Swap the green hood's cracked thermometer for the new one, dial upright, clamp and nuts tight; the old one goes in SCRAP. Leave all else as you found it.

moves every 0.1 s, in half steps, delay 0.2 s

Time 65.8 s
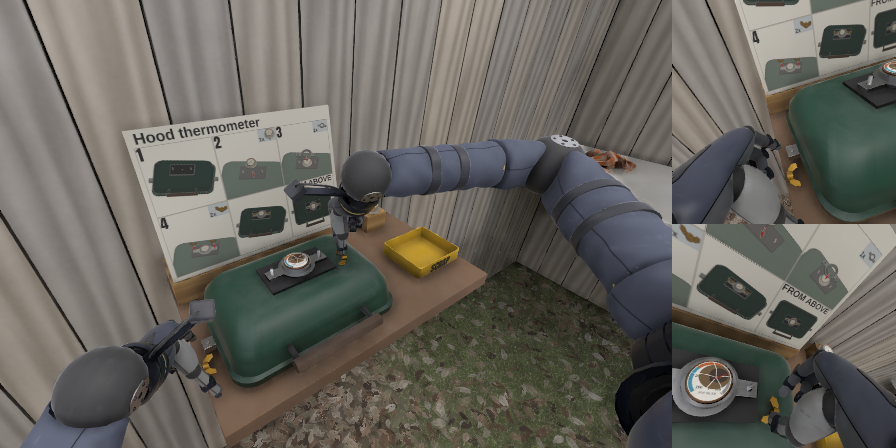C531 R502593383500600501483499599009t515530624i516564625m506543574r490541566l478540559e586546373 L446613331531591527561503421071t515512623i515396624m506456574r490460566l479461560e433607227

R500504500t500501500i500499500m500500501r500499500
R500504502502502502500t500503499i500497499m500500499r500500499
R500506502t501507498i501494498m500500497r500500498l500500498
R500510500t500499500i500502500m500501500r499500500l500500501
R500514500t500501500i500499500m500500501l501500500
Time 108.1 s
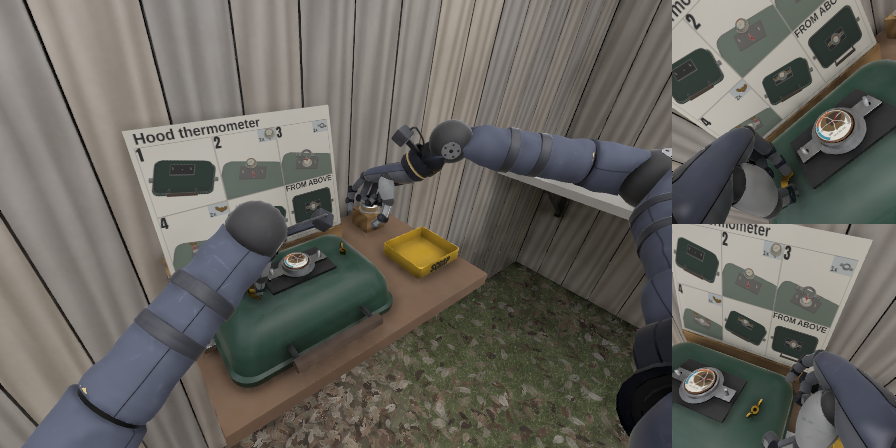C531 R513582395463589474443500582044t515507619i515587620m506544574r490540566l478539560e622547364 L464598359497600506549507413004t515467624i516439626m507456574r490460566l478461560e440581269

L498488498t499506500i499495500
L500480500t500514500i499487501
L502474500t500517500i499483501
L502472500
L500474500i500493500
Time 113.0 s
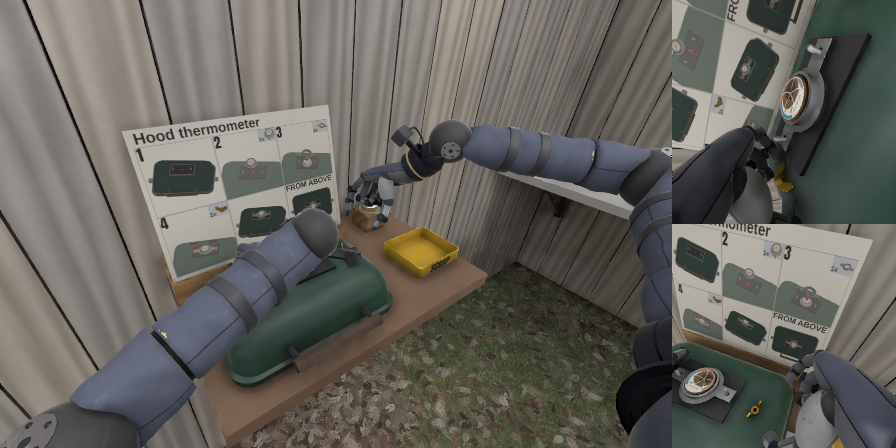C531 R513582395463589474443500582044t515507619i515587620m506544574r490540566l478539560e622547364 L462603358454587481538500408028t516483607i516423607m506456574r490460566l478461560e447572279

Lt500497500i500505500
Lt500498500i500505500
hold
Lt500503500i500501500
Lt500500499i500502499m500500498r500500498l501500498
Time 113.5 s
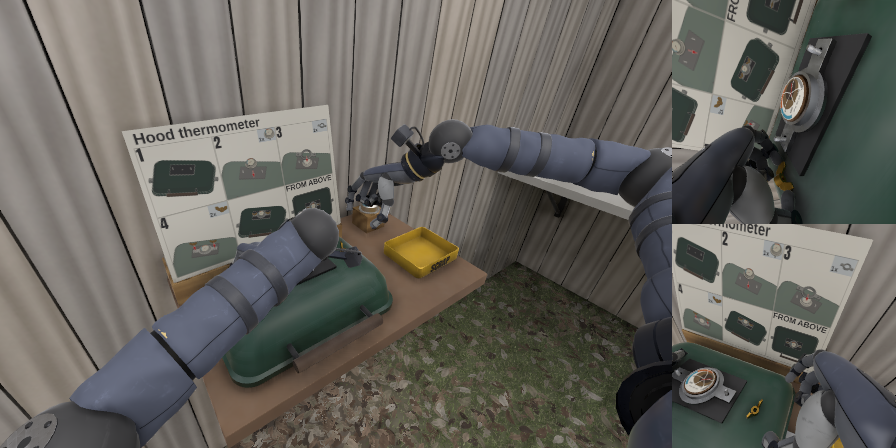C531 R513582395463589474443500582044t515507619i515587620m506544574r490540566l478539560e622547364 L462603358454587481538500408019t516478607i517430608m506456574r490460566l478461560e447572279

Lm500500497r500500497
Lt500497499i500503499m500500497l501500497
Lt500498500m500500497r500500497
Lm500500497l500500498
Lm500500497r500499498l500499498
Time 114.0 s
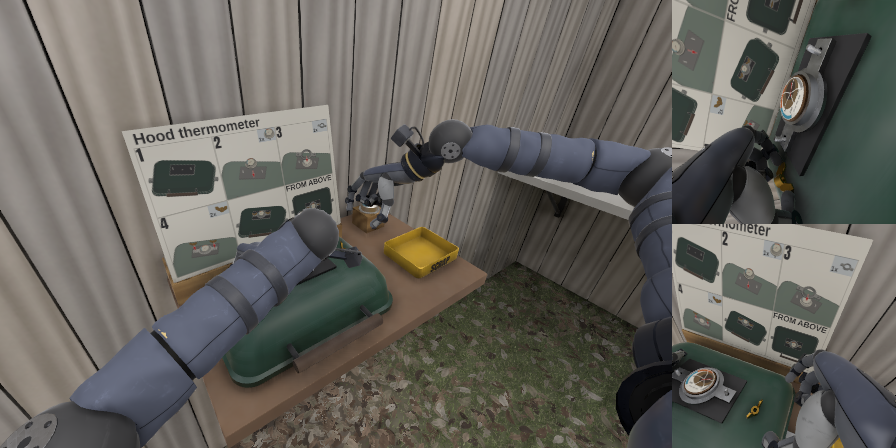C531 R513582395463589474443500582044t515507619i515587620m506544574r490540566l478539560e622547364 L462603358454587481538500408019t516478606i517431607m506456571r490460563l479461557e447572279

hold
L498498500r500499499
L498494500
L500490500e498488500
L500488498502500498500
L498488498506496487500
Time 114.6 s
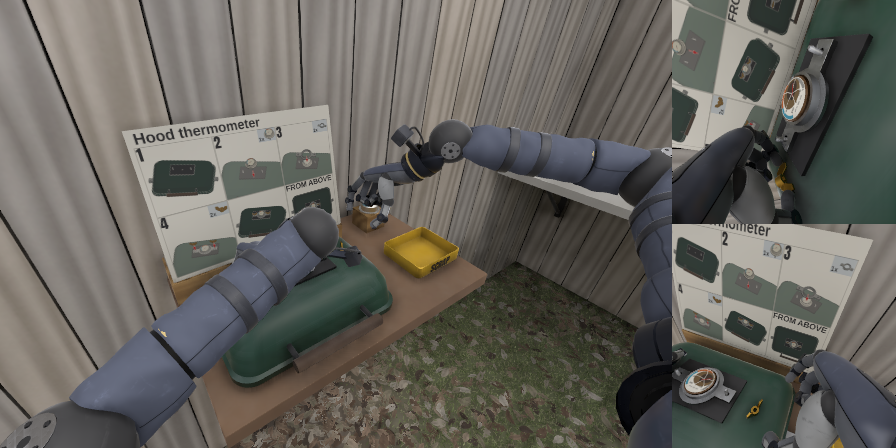C531 R513582395463589474443500582044t515507619i515587620m506544574r490540566l478539560e622547364 L461603358454587481538500408018t516478607i517432607m506456568r490459561l479460555e447571279

L496488499510494476500
L494492499513492470500
L494494499515492469500
L494494499515490469500
L496494499515492469500
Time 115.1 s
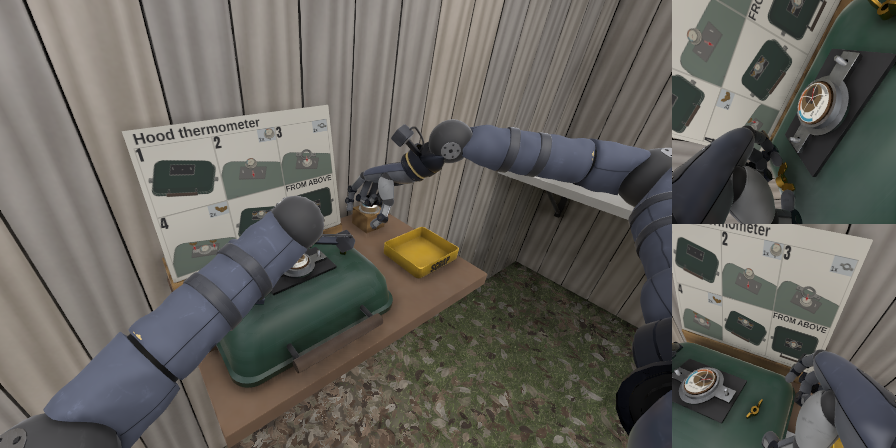C531 R513582395463589474443500582044t515507619i515587620m506544574r490540566l478539560e622547364 L461600358471595486543500409018t516478607i517432607m506456568r490459561l479460555e443573275

L494496499515492469500
L494498499516492471500
L494498499516490471500
L496498501516492471500e486524474
L496498501518492471500
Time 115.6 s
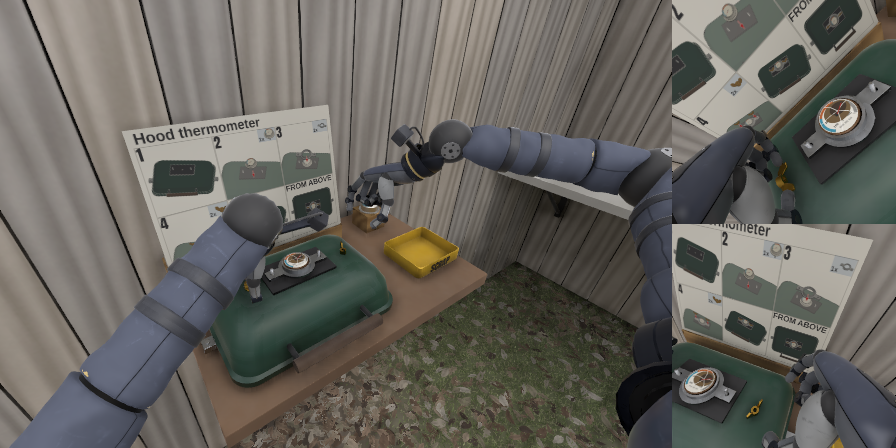C531 R513582395463589474443500582044t515507619i515587620m506544574r490540566l478539560e622547364 L461599358499600500550500413018t516478607i517432607m506456568r490459561l479460555e439580269

L496498499518492471500
L496498499518492471500
L494498499520490473500
L496500499520490473500
L496502499520492473500
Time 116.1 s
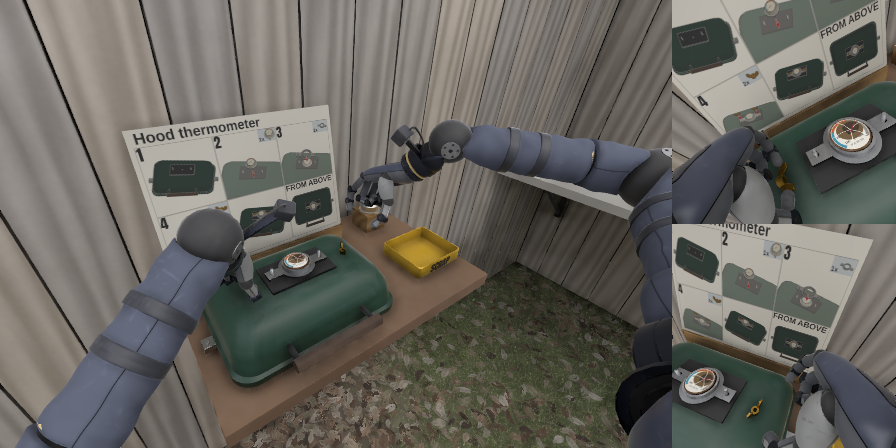C531 R513582395463589474443500582044t515507619i515587620m506544574r490540566l478539560e622547364 L461598359525595517557500417018t516478607i517432607m506456568r490459561l479460555e437589261

L496500499520492473500
L496502499520492475500
L496502499520492475500
L496502501522492474500
L496502501522490474500e507538467
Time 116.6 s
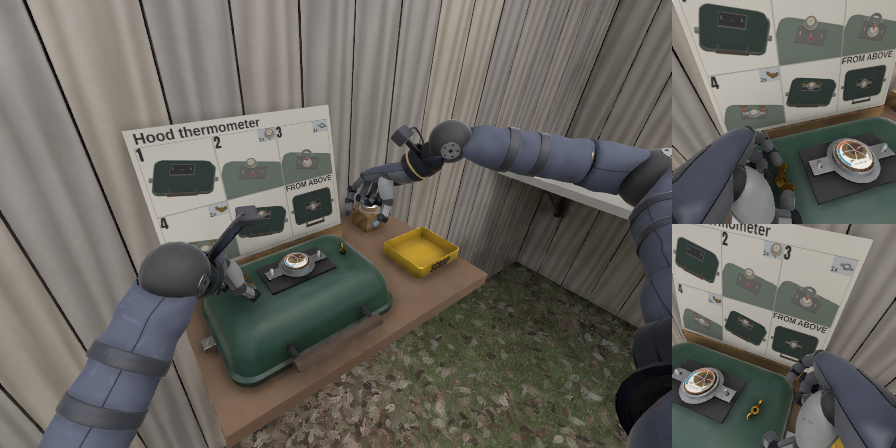C531 R513582395463589474443500582044t515507619i515587620m506544574r490540566l478539560e622547364 L460598360545582536563500422018t516478607i517432607m506456568r490459561l479460555e437599253

L496504501522490474500
L498506498522492474500
L498506498525492476500t500498499i500503500
L496506501525492476500
L496508501523492478500
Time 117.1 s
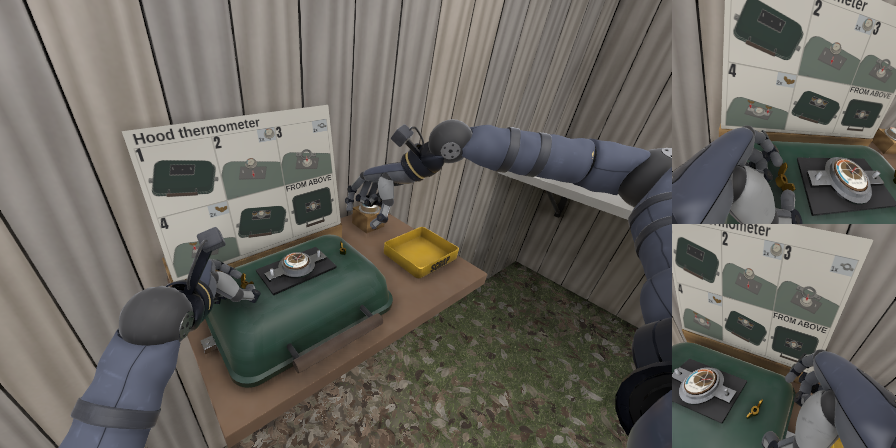C531 R513582395463589474443500582044t515507619i515587620m506544574r490540566l478539560e622547364 L460598361558559555569500428018t516478607i517432607m506456568r490459561l479460555e441611244

L498510500514494486500
L500512500
L500510500
L500510500
hold
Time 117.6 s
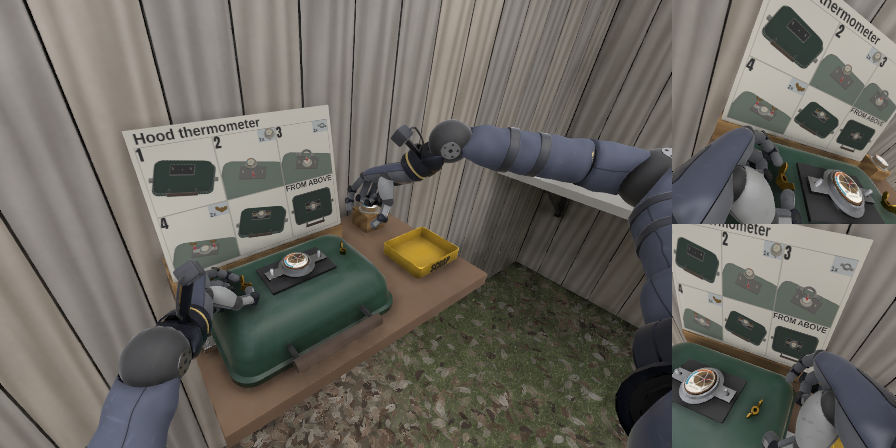C531 R513582395463589474443500582044t515507619i515587620m506544574r490540566l478539560e622547364 L459600361562544565573500431018t517477606i517431608m506456568r490459561l479460555e445617240

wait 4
Lt500499500i500501500
Lt500501500i500499500
Lt500503500i500498500
Lt500504501i500496500
Lt499505500i499495500
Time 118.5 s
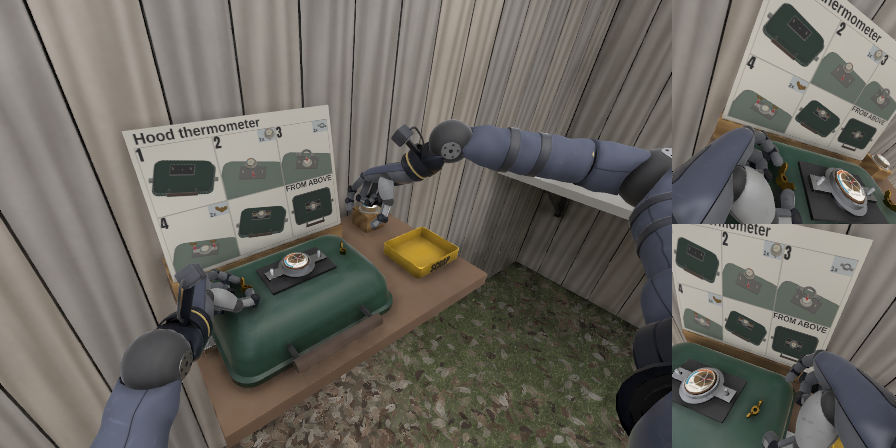C531 R513582395463589474443500582044t515507619i515587620m506544574r490540566l478539560e622547364 L459601361562544565573500431018t517477606i517431608m506456568r490459561l479460555e445617240

Lt499507502i499491501m500500503r500500502l500500502
Lt499505501i499493501m500500504r500500503l500501503
Lm500500505r500500505l500501504
Lr500500504
L502500500m500500502r500500505
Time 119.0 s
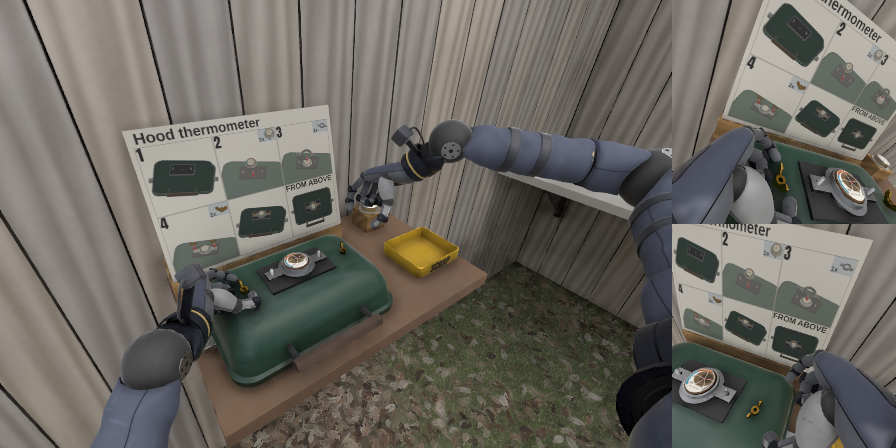C531 R513582395463589474443500582044t515507619i515587620m506544574r490540566l478539560e622547364 L459601361562544565573500431031t515485608i516421609m506456571r490459563l478460557e445617240

L502484500r500500504
L502466502t499503504i499496506m500500501
L505460503497504507500t499507511i499493511r499500500
L507466503490506514500t500507510r500500498
L507474505485510521500
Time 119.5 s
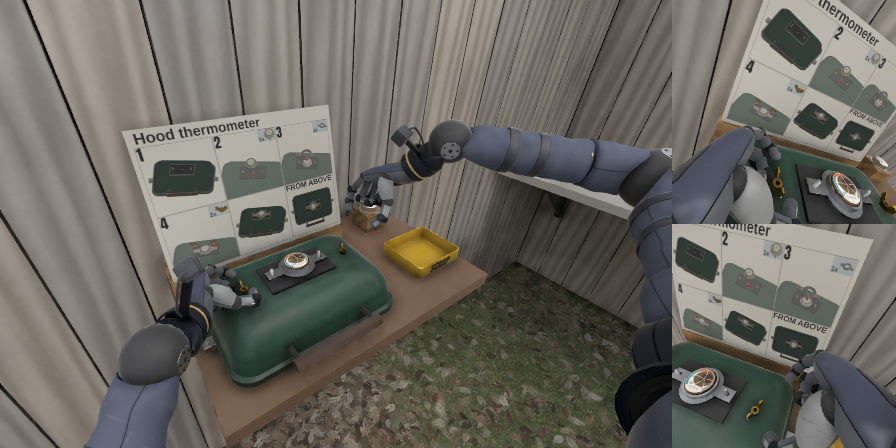C531 R513582395463589474443500582044t515507619i515587620m506544574r490540566l478539560e622547364 L460596361562544565572500431035t515487610i515418613m506456574r490460568l478461559e443614243

L509480507482512525500t500501502
L509484507480512529500t500500501
L511484506481512531500
L511484506479512532500
L511484508478514530500
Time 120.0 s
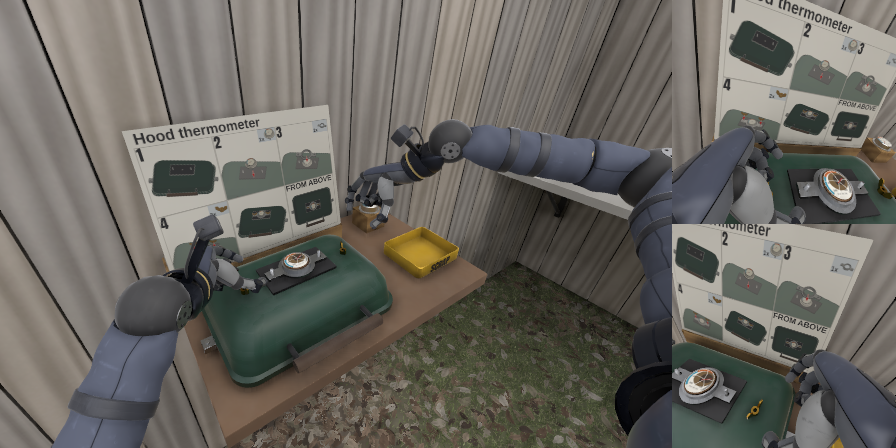C531 R513582395463589474443500582044t515507619i515587620m506544574r490540566l478539560e622547364 L462591362555566551565504424042t515493619i515413620m506456574r490460567l478461559e438602252

L511484508480514529500
L513484508480512529500
L513484508480512529500
L513486508478512530500
L513486508478512530500e508440539
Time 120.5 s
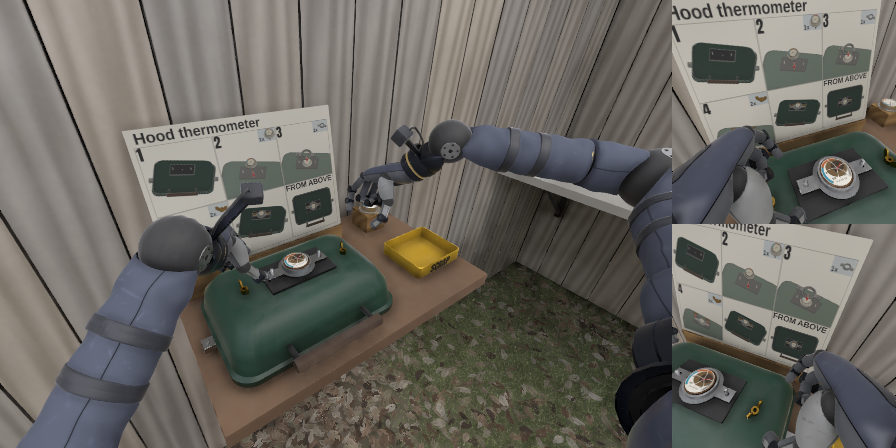C531 R513582395463589474443500582044t515507619i515587620m506544574r490540566l478539560e622547364 L464588363538587530554506416043t515493620i515413620m506456574r490460566l478461559e437587263

L513488508482512529500e510444535
L507492505489508518500
L502496500
hold
hold
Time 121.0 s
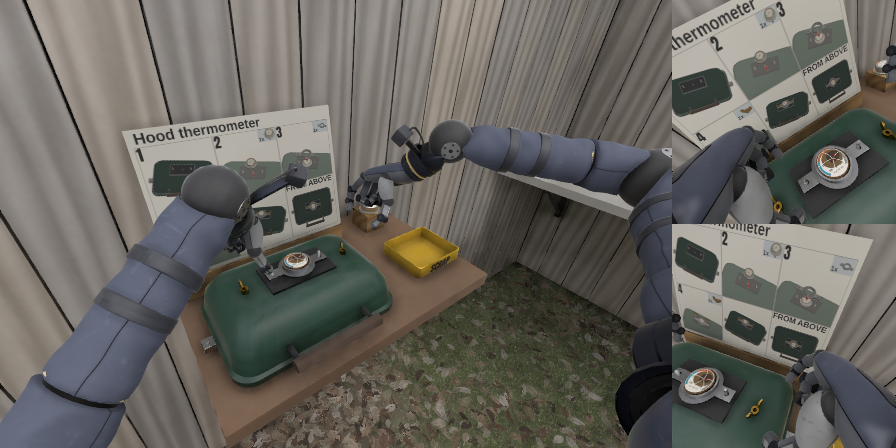C531 R513582395463589474443500582044t515507619i515587620m506544574r490540566l478539560e622547364 L467585365520597513545503411043t515493620i515413620m506456574r490460566l478461559e439576270

hold
Rt500498501i501503502m500500504
Rt502493504i504509505m499505523
Rt501487504i507514504m499528544
Rt499485503i507511503m500552545
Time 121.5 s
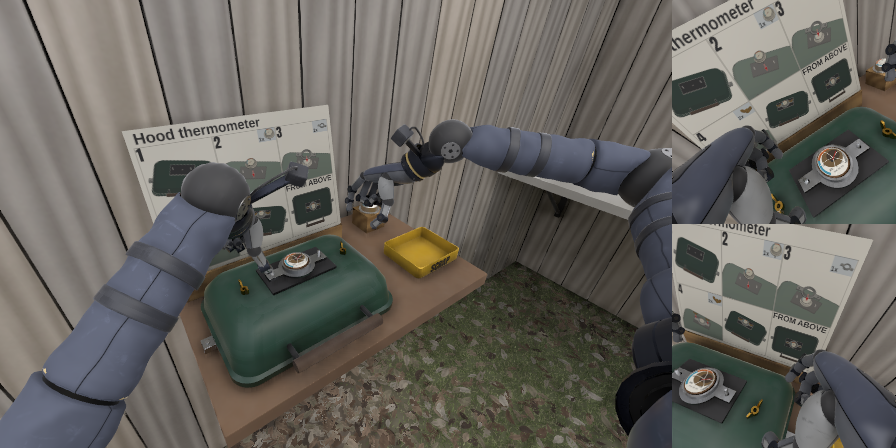C531 R513582395463589474443500582048t515504621i516591623m506543581r490540566l478539560e622547364 L467585365520597514545503411043t515493620i515413620m506456574r490460566l478461559e439577270

Rt500490501i506509500m501553528
Rt500494500m502538508
Rt500498499m501518500
hold
hold
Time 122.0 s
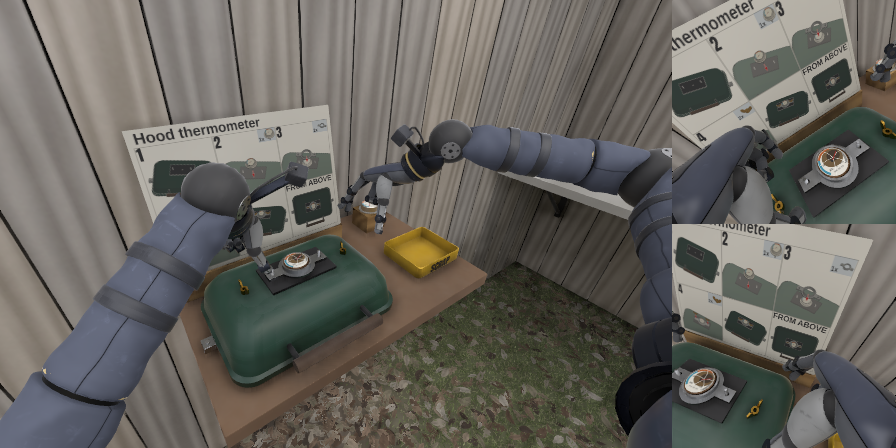C531 R513582395463589474443500582096t516489623i524605624m506605626r490540566l478539560e622547364 L466585365520597514545503411043t515493620i515413620m506456574r490460566l478461559e439577270

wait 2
Lt500501500i501498501m500500501
Lt500506503i503493504m499498516
Lt502513504i505486504m498485536
Lt501515504i506484503m499453547
Lt500512501i506491501m501441534
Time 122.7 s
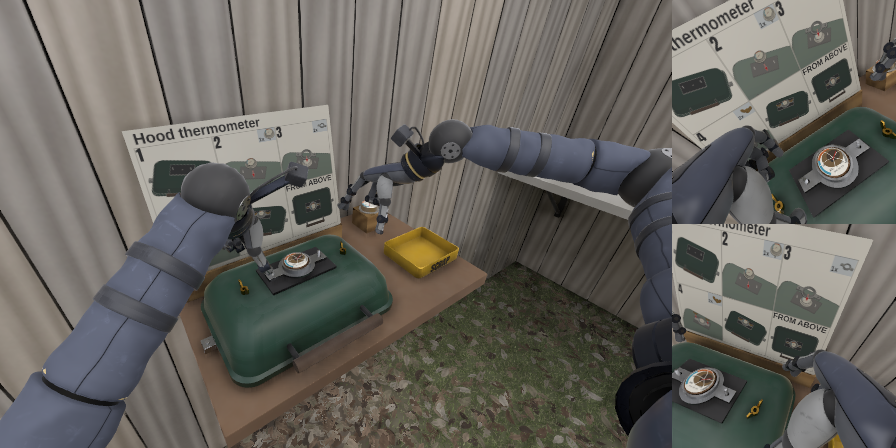C531 R513582395463589474443500582096t515488623i524605624m506606625r490540566l478539560e622547364 L466585364520597514545503411054t516499622i517405624m505455591r490460566l478461559e439577270

Lt500508499i504497500m502457514
Lt499503499i502499500m501476501
hold
Lm500495500
hold
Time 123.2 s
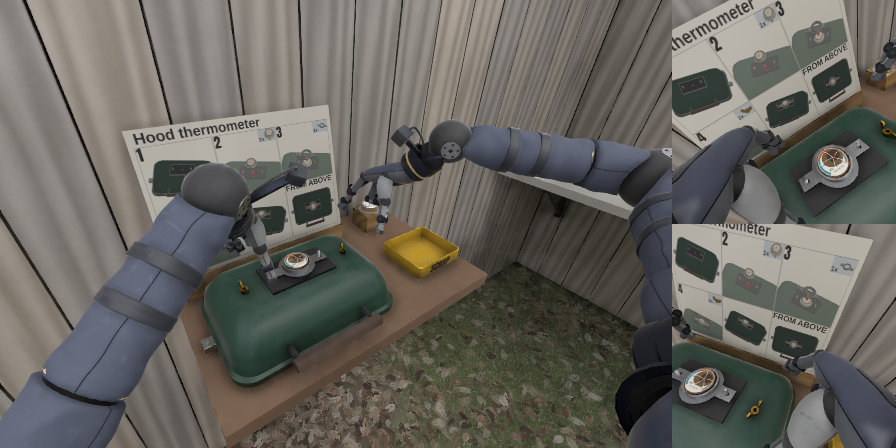C531 R513582395463589474443500582096t515488623i524605624m506606625r490540566l478539560e622547364 L466585364520597514545503411096t516512623i523394624m506395625r490460566l478461559e439577270

hold
Rt500514502i500493501m500493500 L511502508t500488501i500507501m500508500
R500500500t500518502i500488501m500488500 L521502519t500483501i500511501m500512500
Rt500516501i500487500m500489500 L526502524i500513501m500512500
Rt500505500i500489500m500489500 L526504524t500494500i500511500m500512500
Rt500503500i500496500m500495500 L525506520500500502500t500496500i500501500m500502500
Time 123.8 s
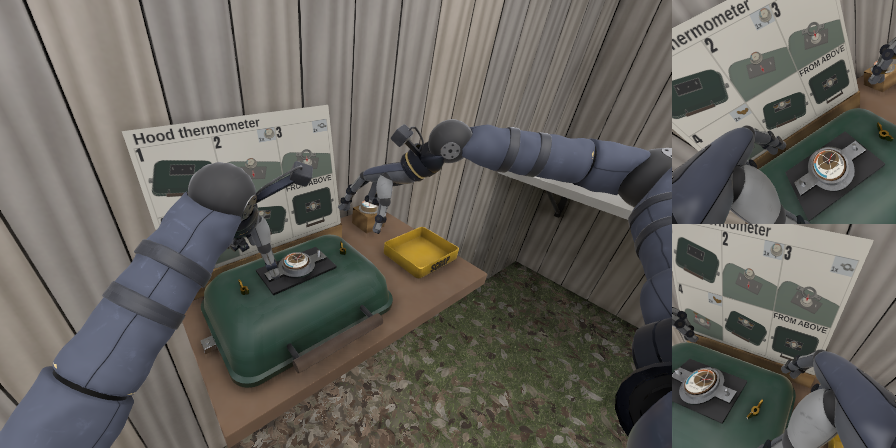C531 R513582395463589474443500582080t515502625i524596626m506597625r490540566l478539560e622547364 L469586367520597513545503411080t515499624i523404626m506403625r490460566l478461559e441576273

Ri500496500m500495500 L523506519497502505500t500491500i500502500m500503500r500500498l501500499
R498500500t500504500i499500500m500500499 L523504517494504511500t499497500i501504500m500504500r500500499l500500501
Rt500507500i500498500m500498500r500501498l501500498 L521506515492504515500i500503500
R500500500500502500500t500501500r500501500l501500500 L520506513491504518500i500503500m500504500r500500501l500500501
Rt500504500i500496500m500496500r500500498l500500498 L520506513490506516500i500502500
